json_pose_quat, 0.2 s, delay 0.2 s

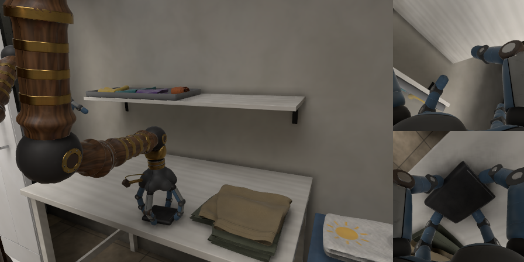R 470 -106 21, 0 -1 -100, 99 13 0, 84, tips 0 -49 178, 60 0 178, 0 54 178, -62 0 178. L 510 405 348, 53 -2 -85, -84 -5 -53, 69, tips 0 44 179, 146 0 157, 0 -45 179, -146 0 158. Base. Camera -216 -629 545, 85 45 -25, 46 -89 -3
{"right": {"position": [0.470, -0.106, 0.021], "rotation": [0.004, 0.660, 0.751, -0.001], "gripper": 0.084, "thumb": [0.000, -0.049, 0.178], "index": [0.060, 0.000, 0.178], "middle": [0.000, 0.054, 0.178], "ring": [-0.062, 0.000, 0.178]}, "left": {"position": [0.510, 0.405, 0.348], "rotation": [0.184, -0.694, 0.664, -0.209], "gripper": 0.069, "thumb": [0.000, 0.044, 0.179], "index": [0.146, 0.000, 0.157], "middle": [0.000, -0.045, 0.179], "ring": [-0.146, 0.000, 0.158]}, "base": [0.000, 0.000, 0.000]}

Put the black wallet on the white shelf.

{"right": {"position": [0.471, -0.106, 0.071], "rotation": [0.005, 0.660, 0.751, 0.004], "gripper": 0.069, "thumb": [0.000, -0.035, 0.173], "index": [0.036, 0.002, 0.172], "middle": [0.001, 0.030, 0.171], "ring": [-0.038, 0.002, 0.173]}, "left": {"gripper": 0.070, "thumb": [0.000, 0.045, 0.179]}}
